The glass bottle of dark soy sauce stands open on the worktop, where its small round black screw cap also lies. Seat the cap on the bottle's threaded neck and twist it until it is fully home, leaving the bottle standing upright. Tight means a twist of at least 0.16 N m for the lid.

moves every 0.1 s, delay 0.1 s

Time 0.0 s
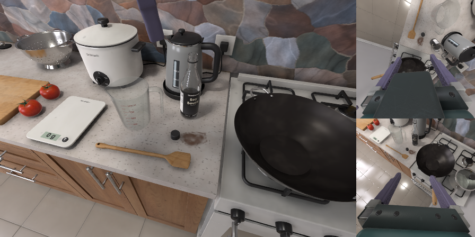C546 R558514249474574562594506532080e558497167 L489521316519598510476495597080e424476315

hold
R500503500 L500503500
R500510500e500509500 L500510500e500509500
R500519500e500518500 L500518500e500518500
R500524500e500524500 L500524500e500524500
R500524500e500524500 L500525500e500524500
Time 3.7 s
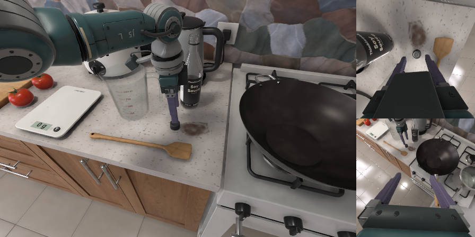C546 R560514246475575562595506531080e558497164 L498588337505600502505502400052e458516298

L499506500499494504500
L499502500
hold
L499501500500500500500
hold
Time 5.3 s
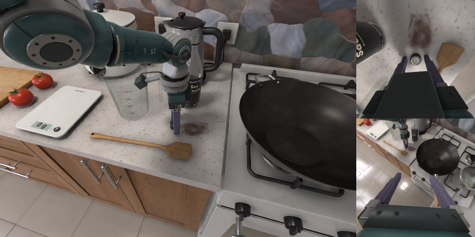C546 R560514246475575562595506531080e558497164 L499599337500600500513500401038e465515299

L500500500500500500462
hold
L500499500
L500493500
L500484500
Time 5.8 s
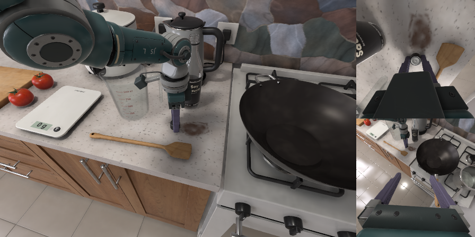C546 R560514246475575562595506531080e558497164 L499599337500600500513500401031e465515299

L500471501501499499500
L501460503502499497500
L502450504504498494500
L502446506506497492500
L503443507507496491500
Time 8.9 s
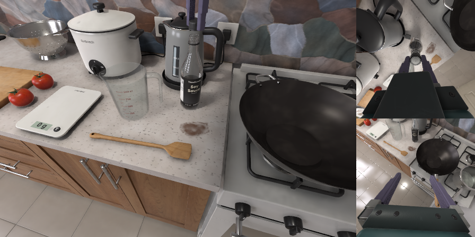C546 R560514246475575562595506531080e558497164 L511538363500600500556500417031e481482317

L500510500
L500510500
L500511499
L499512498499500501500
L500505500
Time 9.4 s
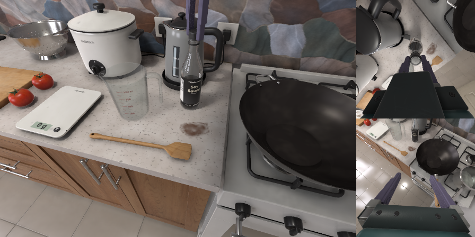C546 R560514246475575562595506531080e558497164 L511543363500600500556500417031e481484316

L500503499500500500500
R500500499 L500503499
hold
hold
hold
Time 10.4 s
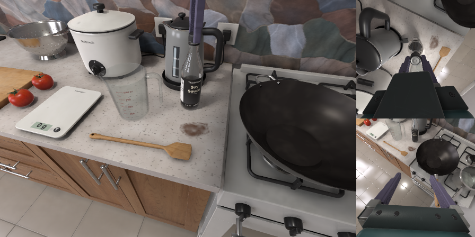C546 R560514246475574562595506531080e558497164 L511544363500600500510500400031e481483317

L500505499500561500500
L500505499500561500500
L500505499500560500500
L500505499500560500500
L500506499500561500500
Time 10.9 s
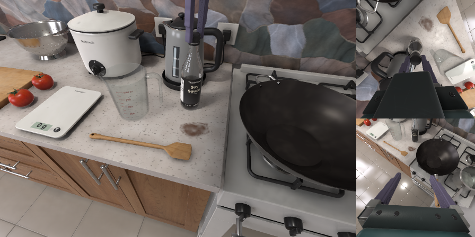C546 R560514246475574562595506531080e558497164 L511544363499600500420499441031e480482317

L500506499499560500500
L500506499499561499500
L500506498499561499500
L499506498500561499500
L500506498500560500500
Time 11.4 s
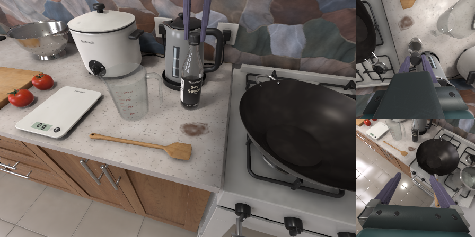C546 R560514246475574562595506531080e558497164 L511544363499600500408500539031e480482317

L499507498499560500500
L499507498499561500500
L499508498499561500500
L499509497499560500500
L499510497499560500500
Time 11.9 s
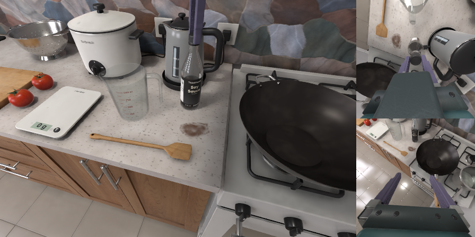C546 R560514246475574562595506531080e558497164 L511544363500600500497500600031e479481318

L498511497499561500500
L498512496499561501500
L499512496499560501500
L499511496499561501500
L498511495499561501500
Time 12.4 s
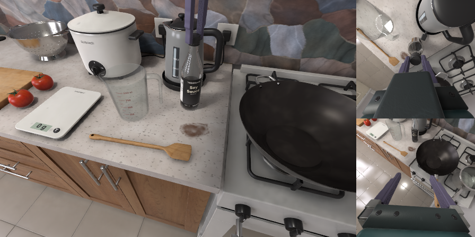C546 R560514246475574562595506531080e558497164 L511545363500600500578500563031e479481318

L496511495499559501500
L496511496499550501500
L497511497499538501500
L498511496499522501500
hold
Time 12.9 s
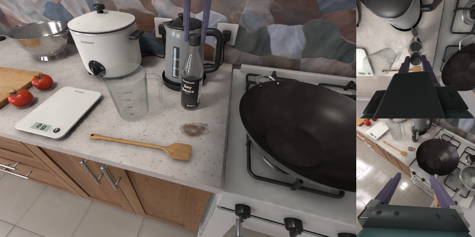C546 R560514246475574562595506531080e558497164 L512545363500600500598500480031e479480318

hold
hold
L499505497
L500501499500501500521
hold
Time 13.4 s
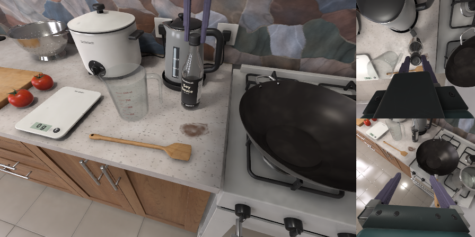C546 R560514246475574562595506531080e558498164 L512545363500600500596500472031e480480317

L500500500
hold
hold
hold
L500499500
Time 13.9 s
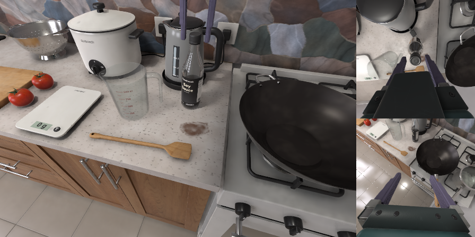C546 R560513246475574562595506531080e558497164 L512545364500600500596500472052e481479318

L500494500
L500487500
L499479499501499499500e483502505
L498473497503497497505e471504509
L494476496505495495500
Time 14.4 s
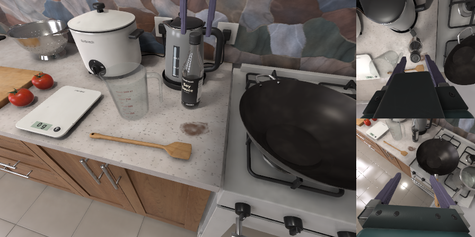C546 R560514246475574562595506531080e558497164 L512540363501600500596499472052e478479319

L491485492507494493500
L490492490508493492500
L489494488508492490504
L487493487510490486500
L484492484512489483504
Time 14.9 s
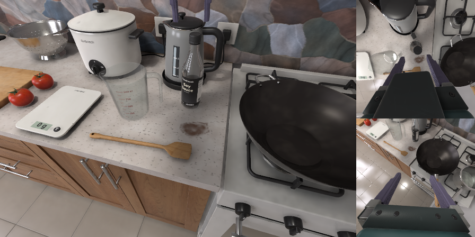C546 R560514246475574562595506531080e558497164 L508532360512598514598491482061e454481322

L484491482513488482500
L487493481509490484500
L493496486504494489500
Le491491495
hold
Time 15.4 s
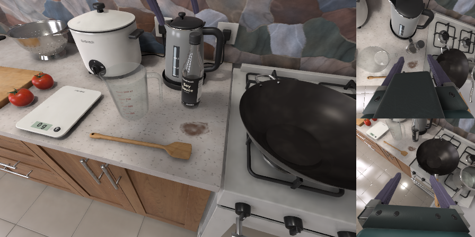C546 R560514246475574562595506531080e558497164 L501528352531588535595468495065e431461316

Le497508500
L498501499500500499504
L493497495504496493500
L487494489508493487505
L488493487508493487500e478481482
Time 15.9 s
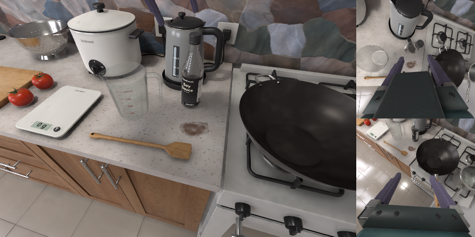C546 R560514246475575562595506531080e558497164 L500528351535586537593464497065e428460315

L493495488505495490500
L497497494502497494500
hold
hold
hold
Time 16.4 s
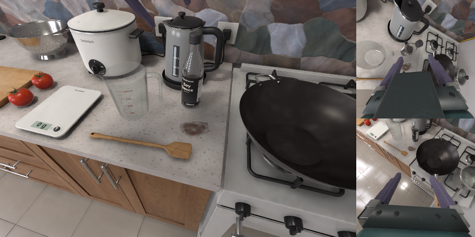C546 R560513246475574562595506531080e558497164 L497525347544576547587450500070e421455309

hold
hold
hold
hold
hold
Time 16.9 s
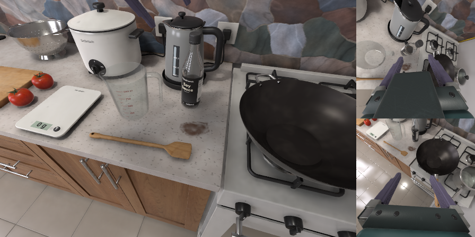C546 R560513246475574562595506531080e558497164 L497525347544577547587450500070e421455309

hold
hold
hold
hold
hold
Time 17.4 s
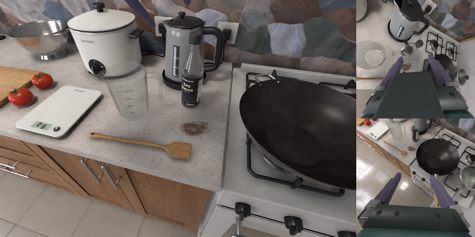C546 R560513246475575562595506531080e558497164 L497525347544577547587450500070e421455309

done
